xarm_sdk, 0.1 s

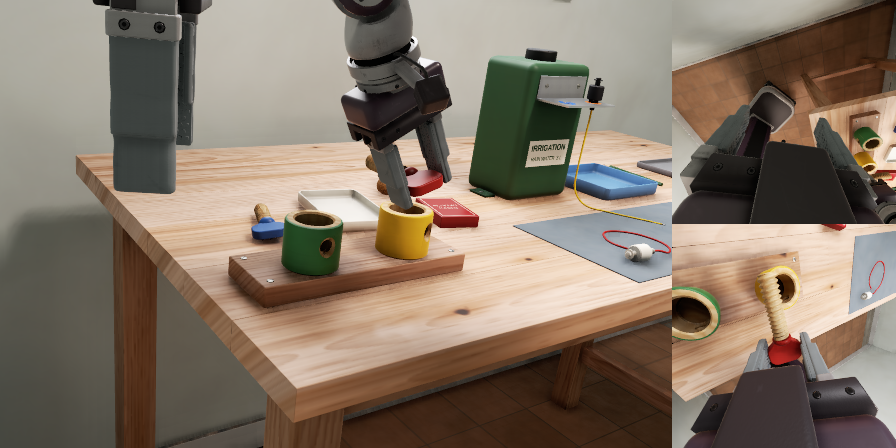R 407 -197 983, -27 -38 -89, -52 -72 46, 44. L 470 176 1079, 0 0 -100, 48 -88 0, 94. Camera 249 486 1172, 32 -89 -33, -92 -37 10
right.set_servo_cartesian([407.0, -197.0, 983.4, 152.4, -0.3, -36.0])
right.set_gripper_position(401)
left.set_servo_cartesian([470.0, 176.4, 1079.4, -179.7, 0.1, 28.7])
left.set_gripper_position(850)

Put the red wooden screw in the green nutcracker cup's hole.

right.set_servo_cartesian([399.9, -171.8, 973.3, 152.3, -0.3, -35.9])
right.set_gripper_position(311)
left.set_servo_cartesian([470.3, 176.2, 1079.3, -179.7, 0.1, 28.7])
